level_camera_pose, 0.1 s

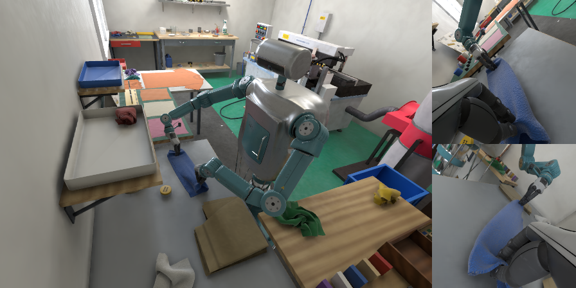R -187 842 1013, 8 99 -15, 46 -17 -87, 4, tips 17 37 125, 21 55 126, 5 55 126. L -24 794 744, -6 100 1, 55 4 -83, 0, tips 15 -35 124, 22 -50 125, 8 -49 125. Base. Camera 860, 4 59 80, 100 -7 0
R453710503508599485546483413004t500500500i500500500m500500500 L494699436494600501555504417000t500500500i500500500m500500500 B500500500

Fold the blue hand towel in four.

R453712504507599486546484413000t503534484i498475488m500486494 L494697436486599496555505417000t504467485i496523488m497510495
